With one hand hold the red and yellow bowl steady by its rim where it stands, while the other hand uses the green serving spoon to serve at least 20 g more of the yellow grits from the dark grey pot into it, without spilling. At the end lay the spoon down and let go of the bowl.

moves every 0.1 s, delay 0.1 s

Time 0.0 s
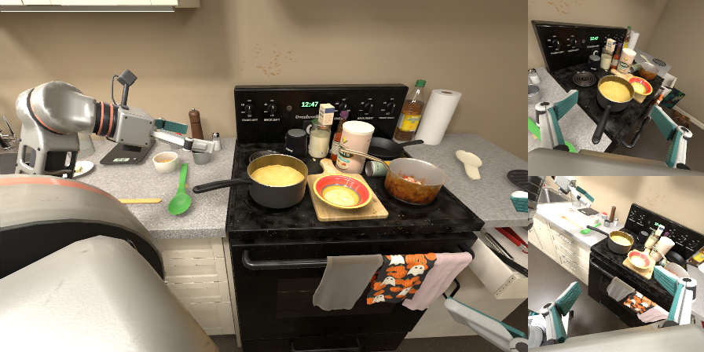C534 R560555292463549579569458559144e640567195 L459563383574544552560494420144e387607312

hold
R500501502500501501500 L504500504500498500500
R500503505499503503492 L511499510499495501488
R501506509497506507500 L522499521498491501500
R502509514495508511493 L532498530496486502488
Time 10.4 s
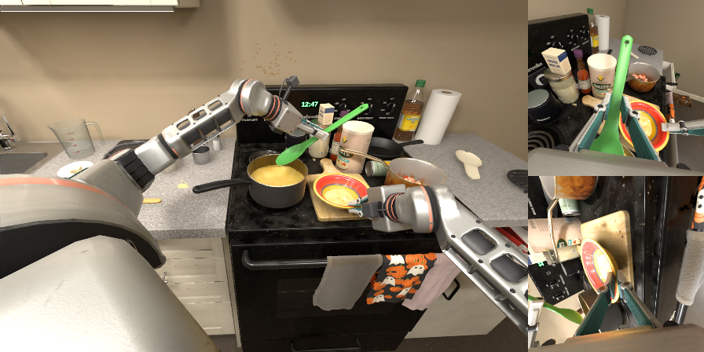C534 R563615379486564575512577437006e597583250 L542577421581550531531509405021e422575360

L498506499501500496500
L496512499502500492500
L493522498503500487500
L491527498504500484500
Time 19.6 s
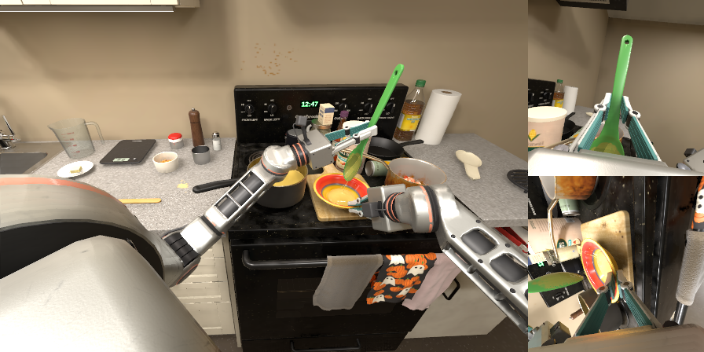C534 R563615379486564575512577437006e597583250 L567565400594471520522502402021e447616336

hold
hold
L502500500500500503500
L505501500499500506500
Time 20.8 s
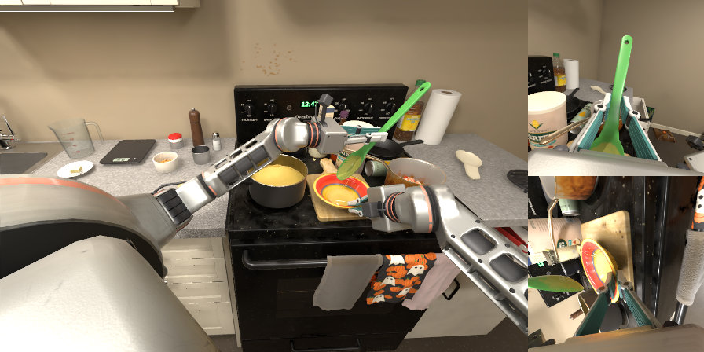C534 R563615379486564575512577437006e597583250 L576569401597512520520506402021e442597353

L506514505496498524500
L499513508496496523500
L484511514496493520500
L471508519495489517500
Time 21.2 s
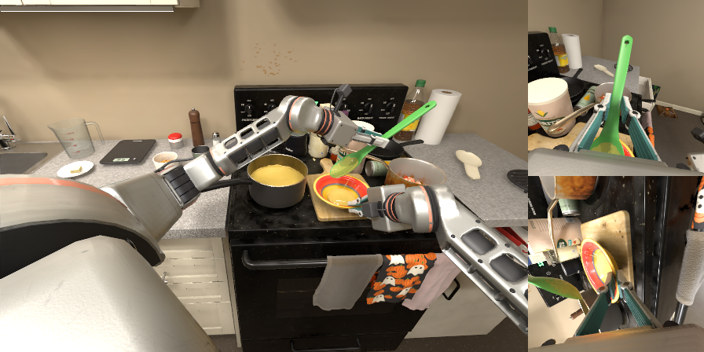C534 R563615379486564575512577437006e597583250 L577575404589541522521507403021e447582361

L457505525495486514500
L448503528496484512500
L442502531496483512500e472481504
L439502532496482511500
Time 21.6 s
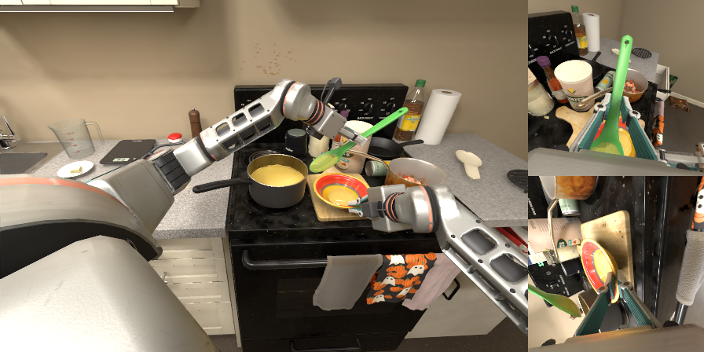C534 R563615379486564575512577437006e597583250 L561576413577554534537507407021e439575363

L437501532495481511500
L436502531495481510500
L434502528495481510500
L434503525495481509500
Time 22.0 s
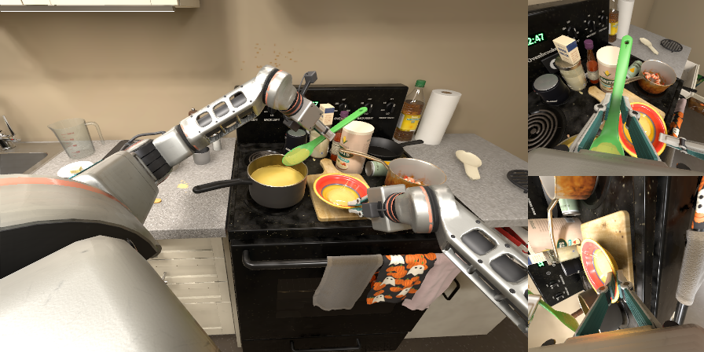C534 R563615379486564575512577437006e597583250 L543577422563564545553507415021e432570364

L434504519495481507500
L434505514495481505500
L433507509494481504500
L433508505494480503500
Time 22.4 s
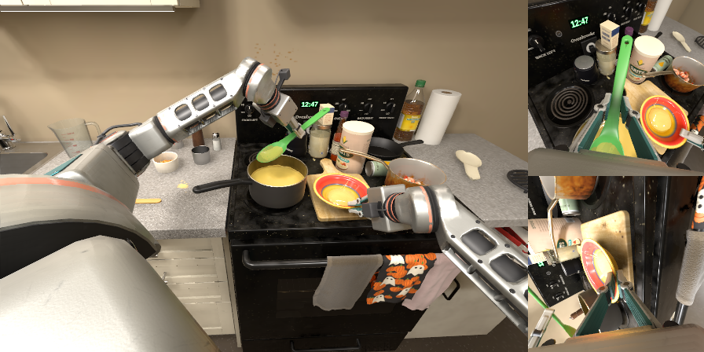C534 R563615379486564575512577437006e597583250 L518579429546571554571507430021e417564361

L432508503494480502500
L432508501494480501500
L431508500494480501500
L430509499494480501500
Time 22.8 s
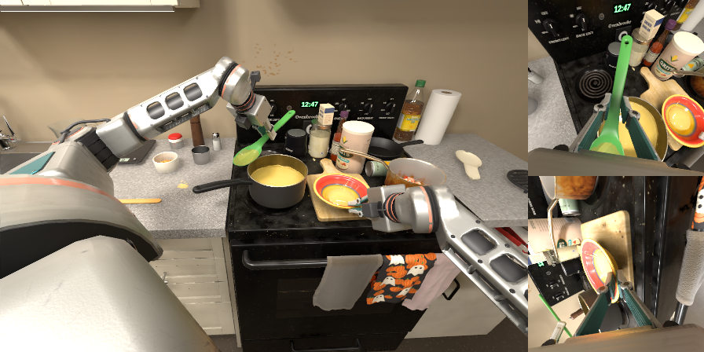C534 R563615379486564575512577437006e597583250 L496581429532575558585504448021e404559356

L430509498494480502500
L429509497494481502500
L429509496494481502500
L429509495494481502500
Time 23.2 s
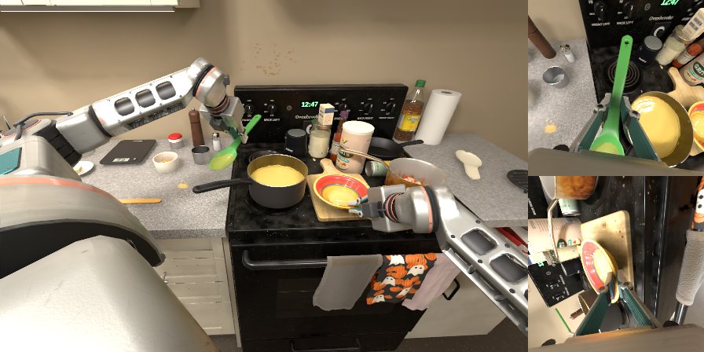C534 R563615379486564575512577437006e597583250 L475584429519579558594502466021e394554351

L428509494493480501500
L429509493493480501500
L431511492494481501500
L435515492494482501500
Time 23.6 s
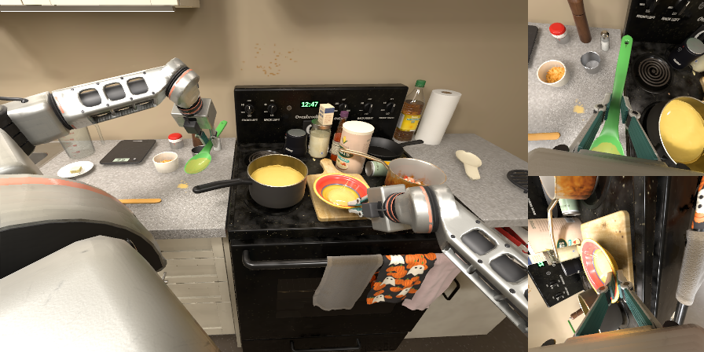C534 R563615379486564575512577437006e597583250 L452587427506583555599502487021e382543341

L444524492495483501500
L455532493495485500500
L467543495496487500500
L475549496496489499500
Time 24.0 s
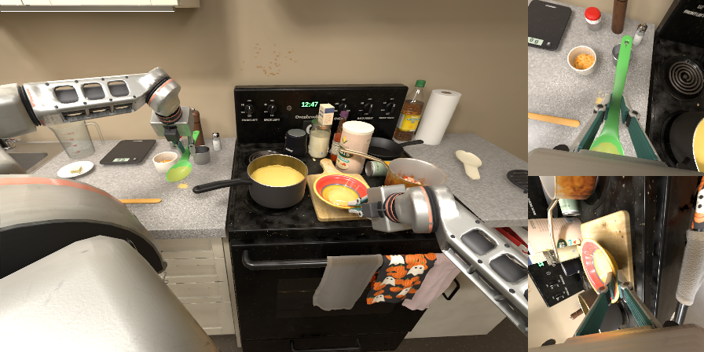C534 R563615379486564575512577437006e597583250 L434595425495586550600502506021e376535334

L481553497496491499500
L484552497497492498500
L488548497497493498500
L491541498
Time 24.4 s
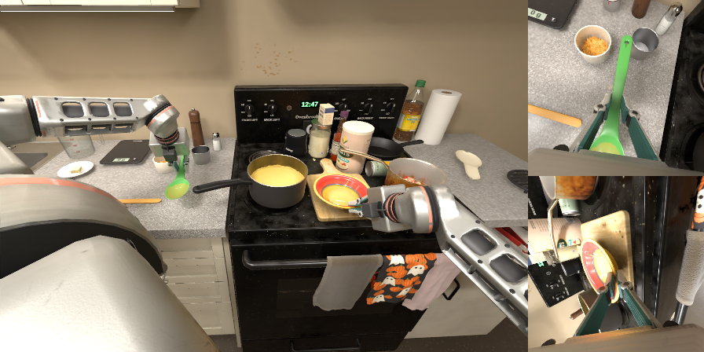C534 R563615379486564575512577437006e597583250 L427614424491589546598501518021e376536334

L495533498499497499500
L497525499
L498518499
L499511500500499500500
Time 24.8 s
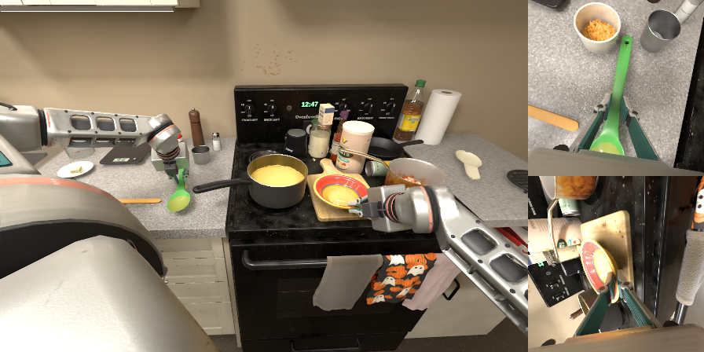C534 R563615379486564575512577437006e597583250 L425624423491589544598500520021e377538335

hold
hold
hold
hold
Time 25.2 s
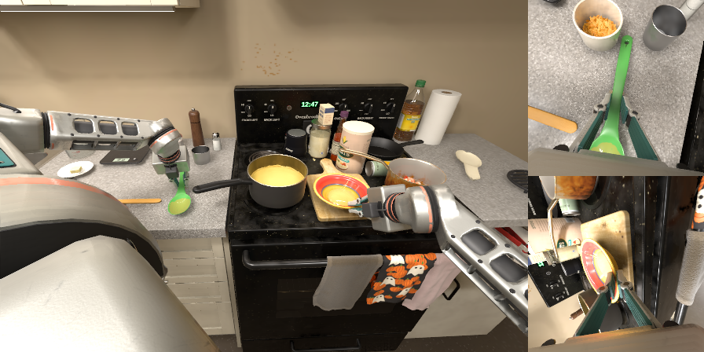C534 R563615379486564575512577437006e597583250 L425626423490589544598500521021e378539336

L500500500500500500531
hold
hold
hold
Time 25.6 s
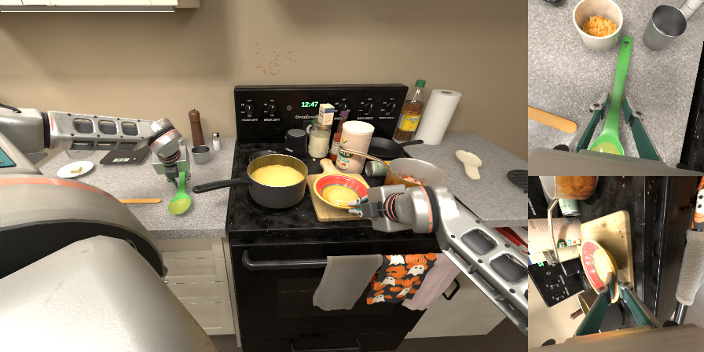C534 R563615379486564575512577437006e597583250 L425626423490589544598500521053e378539336

hold
hold
R500500500501500500524 L501497498
L501493496
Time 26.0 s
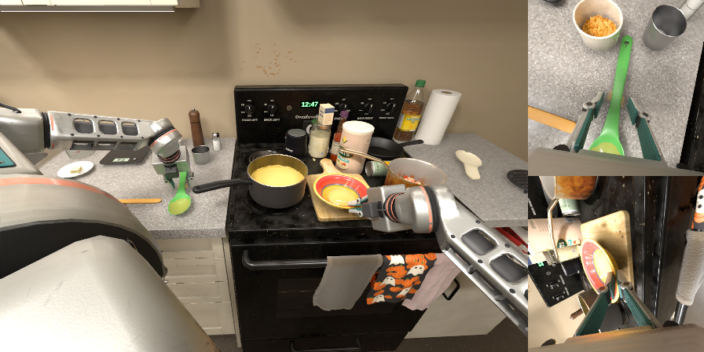C534 R563615379486564575512577437006e597583250 L425626423490589544598500521053e378539336

L502483493500500500504
L502473490
R501498497 L503460486500500500519e491486486
R501495493 L504450482e490483483
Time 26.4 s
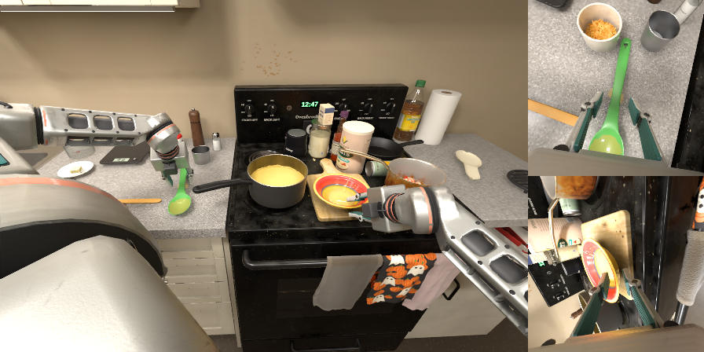C534 R563615379486564576512577438030e597583249 L426620421490589544598500521061e377537334

R502489487500500500503 L504443480500500500517e490483482
R504483480 L505440479
R505475473500500500523 L504445481499500500506
R507470467 L503455485
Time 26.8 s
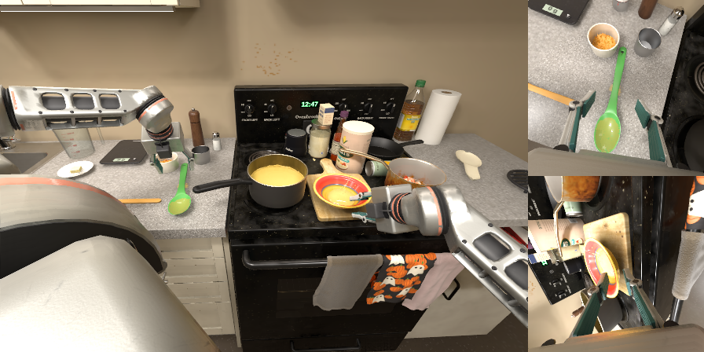C534 R563611374486563576512577438037e601583247 L427601415491589545598500521090e373531328

R507465464500500500536 L502470489
R507463462 L502484494
R506465465499500500521
R505471471
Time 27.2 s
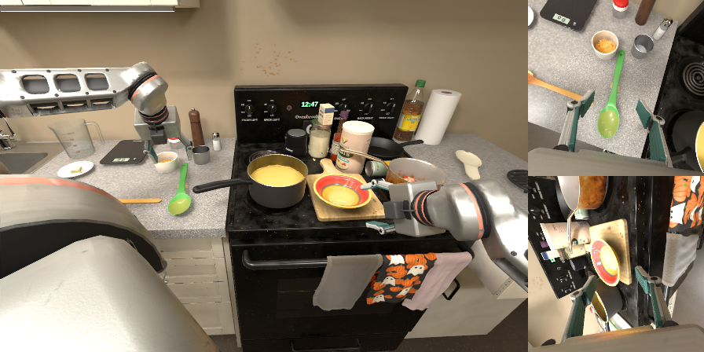C534 R566599363486563576512578438086e611580241 L428591411491589544598500521091e372527325

R503480481 L499500501
hold
R501496497
hold
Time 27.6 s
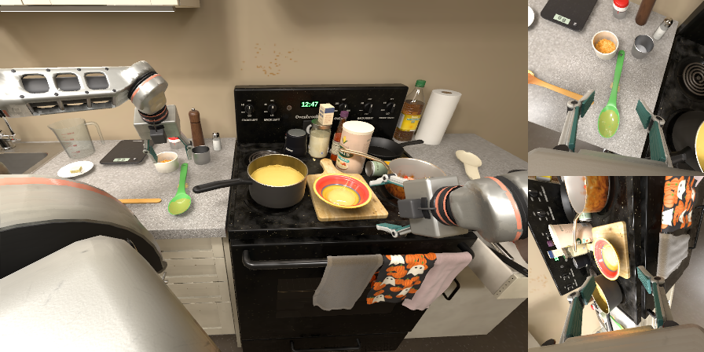C534 R567593356486564576512577437090e616577237 L428591411491589544598500521091e372527325

hold
hold
hold
hold
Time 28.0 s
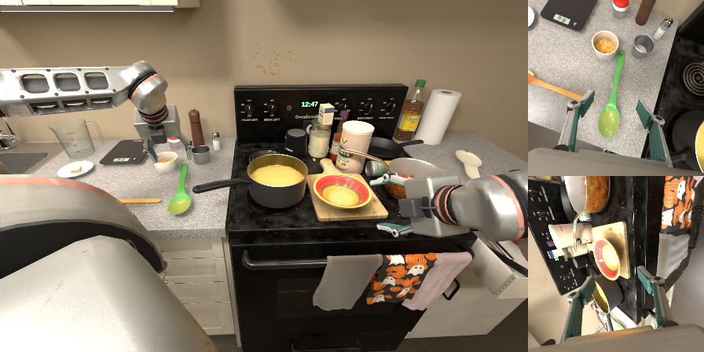C534 R567593356486564576512577437090e616576237 L428591411491589544598500521091e372527325

hold
hold
hold
hold
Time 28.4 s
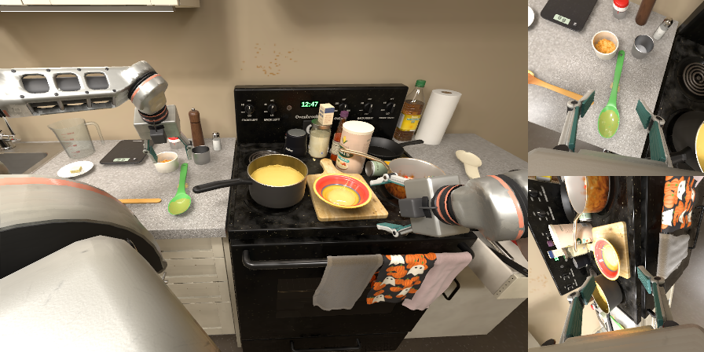C534 R567593356486564576512577437090e616576237 L428591411491589544598500521091e372527325

hold
hold
hold
hold
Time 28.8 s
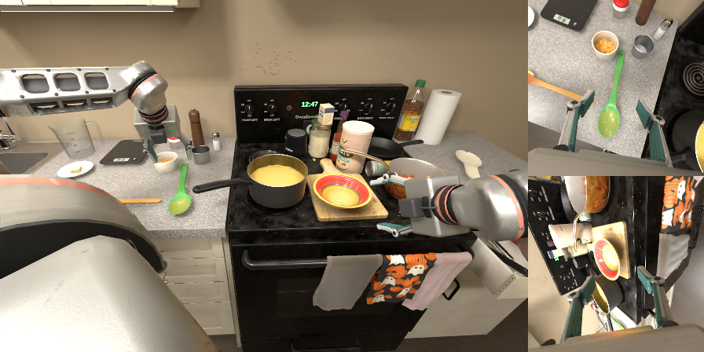C534 R567593356486564576512577437090e616576237 L428591411491589544598500521091e372527325

hold
hold
hold
hold
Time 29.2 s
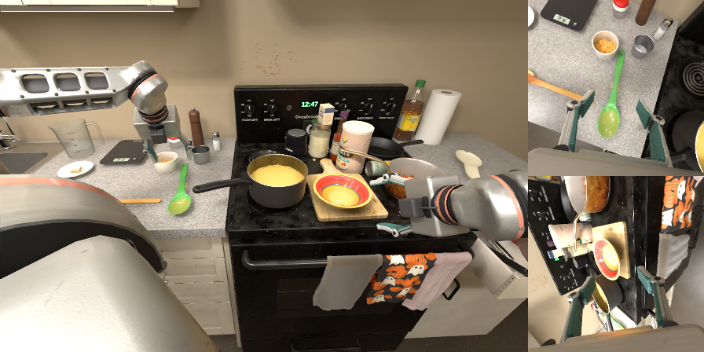C534 R567593356486564576512577437090e616576237 L428591411491589544598500521091e372527325

done
